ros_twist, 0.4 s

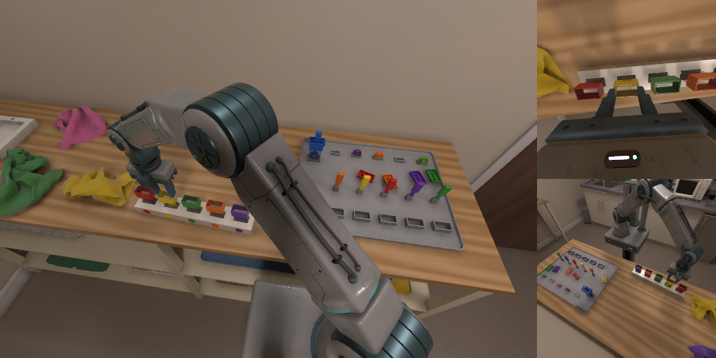R 369 525 970, 0 0 -100, -7 -100 0, 39. Base. Camera -2 162 1573, 60 9 -79, 15 -99 0

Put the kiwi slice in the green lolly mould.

twist: {linear: {x: 0.056, y: -0.141, z: 0.060}, angular: {x: 0.00, y: 0.00, z: 0.00}}
gripper: {position: 0.039}
cmd_vel: {linear: {x: 0.000, y: 0.000}, angular: {z: 0.000}}
